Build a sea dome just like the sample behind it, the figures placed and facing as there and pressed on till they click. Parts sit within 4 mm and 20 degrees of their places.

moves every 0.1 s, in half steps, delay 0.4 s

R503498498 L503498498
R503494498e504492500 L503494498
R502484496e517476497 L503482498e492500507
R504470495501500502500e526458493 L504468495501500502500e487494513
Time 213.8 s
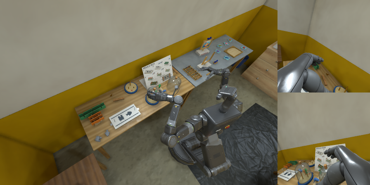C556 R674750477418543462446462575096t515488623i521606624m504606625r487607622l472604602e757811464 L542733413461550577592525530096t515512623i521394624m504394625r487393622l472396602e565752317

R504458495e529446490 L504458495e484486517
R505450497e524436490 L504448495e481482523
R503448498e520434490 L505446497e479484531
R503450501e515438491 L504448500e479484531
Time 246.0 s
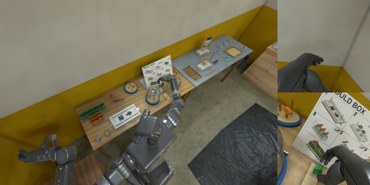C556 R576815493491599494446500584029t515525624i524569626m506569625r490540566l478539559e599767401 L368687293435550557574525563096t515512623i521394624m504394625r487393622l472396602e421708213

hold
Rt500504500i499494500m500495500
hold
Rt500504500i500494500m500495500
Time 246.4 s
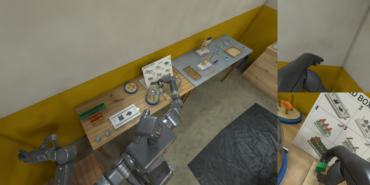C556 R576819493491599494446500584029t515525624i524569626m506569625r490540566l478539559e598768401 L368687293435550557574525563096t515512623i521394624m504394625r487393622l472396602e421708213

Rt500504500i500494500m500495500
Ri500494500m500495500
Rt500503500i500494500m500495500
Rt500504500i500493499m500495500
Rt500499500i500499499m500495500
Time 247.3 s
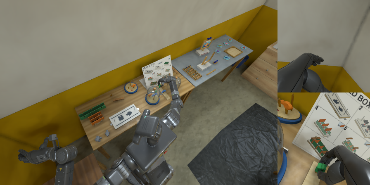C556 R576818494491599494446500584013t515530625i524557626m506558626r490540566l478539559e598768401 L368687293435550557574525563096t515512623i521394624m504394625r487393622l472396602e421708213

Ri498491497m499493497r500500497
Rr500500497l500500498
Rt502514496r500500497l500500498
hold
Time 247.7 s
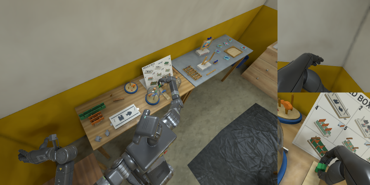C556 R576818493491599494446500584011t515532624i524557626m506559625r490540563l479540557e598768401 L368687293435550557574525563096t515512623i521394624m504394625r487393622l472396602e421708213

Rr500501497l500501498
hold
R498488501
R497474499r500501498l500501498
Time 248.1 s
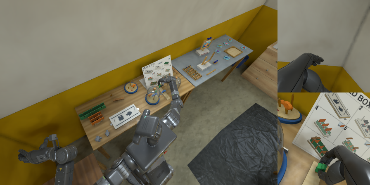C556 R576818494491599494446500584011t515532624i524557626m506558625r490540560l479540554e598768401 L368687293435550557574525563096t515512623i521394624m504394625r487393622l472396602e421708213

R489464497
R478462495
R456456489r499502499
R435448486
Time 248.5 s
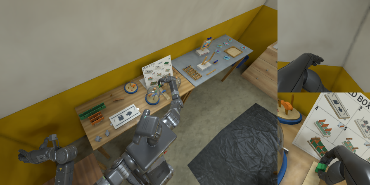C556 R576815493491599494446500584011t515531624i524557626m506558625r490541557l478542552e599767401 L368687293435550557574525563096t515512623i521394624m504394625r487393622l472396602e421708213

R421446485
R413446485
R406444487
R402446489
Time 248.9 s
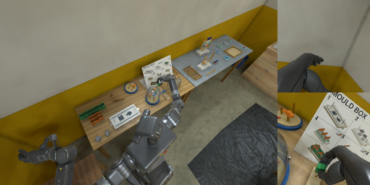C556 R568807492491599495446500584011t515531624i524557626m506558625r490543556l478542551e600767400 L368687293435550557574525563096t515512623i521394624m504394625r487393622l472396602e421708213

R397448492
R394454492
R390460492
R385466492
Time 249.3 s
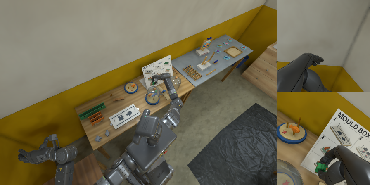C556 R547795489491599494446500584011t515531624i524557626m506558625r490543556l478542551e595767402 L368687293435550557574525563096t515512623i521394624m504394625r487393622l472396602e421708213

R382476495
R383488496
R389502498
R394514499
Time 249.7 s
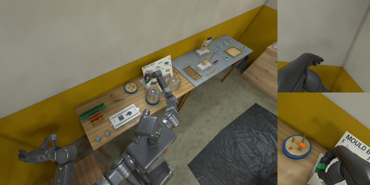C556 R528789487491599494446500584011t515531624i524557626m506558625r490543556l478542551e583767408 L368687293435550557574525563096t515512623i521394624m504394625r487393622l472396602e421708213

R400526500
R408536502
R419542502
R436542502
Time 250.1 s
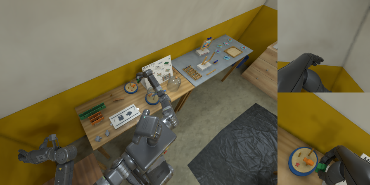C556 R504788487491599494446500584011t515531624i524557626m506558625r490543556l478542551e567766411 L368687293435550557574525563096t515512623i521394624m504394625r487393622l472396602e421708213

R454534502t503515495
R475522501
R491510501
hold
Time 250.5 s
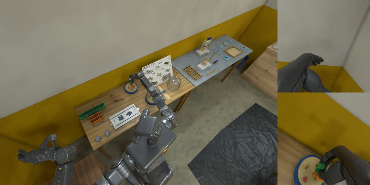C556 R487797487491599494445500584011t515531624i524557626m506558625r490543556l478542551e553765411 L368687293435550557574525563096t515512623i521394624m504394625r487393622l472396602e421708213

hold
hold
hold
hold
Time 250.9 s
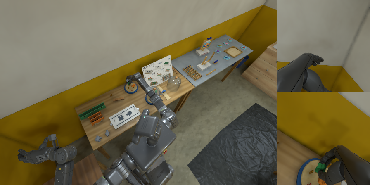C556 R483800487491599494446500584011t515532624i524557626m506558625r490543556l478542551e550765410 L368687293435550557574525563096t515512623i521394624m504394625r487393622l472396602e421708213

hold
R504498500
hold
hold
R503498501
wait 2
R496502498
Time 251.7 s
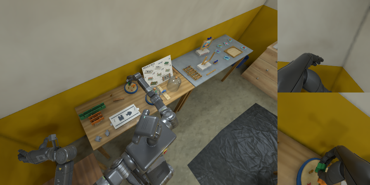C556 R484800487491599494446500584011t515532624i524557626m506558625r490543556l478542551e550765410 L368687293435550557574525563096t515512623i521394624m504394625r487393622l472396602e421708213

R490506495
R489508493
R493506497
R497504499
hold
